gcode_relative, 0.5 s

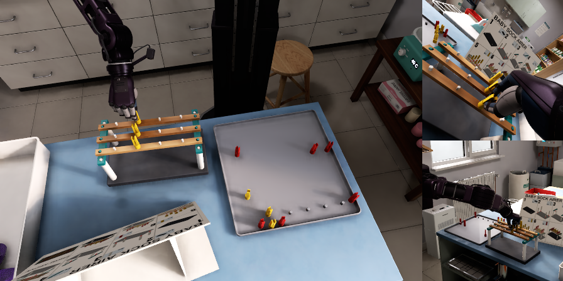R 480 -286 176, 8 2 -100, 98 17 8, 0, tips 13 30 104, 13 47 106, 6 37 55, -9 35 49, -18 34 44. Base. Camera 940 -15 809, -53 -8 -84, -10 99 -3

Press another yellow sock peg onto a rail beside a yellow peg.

G91 G1 X-1.1 Y0.5 Z-10.7
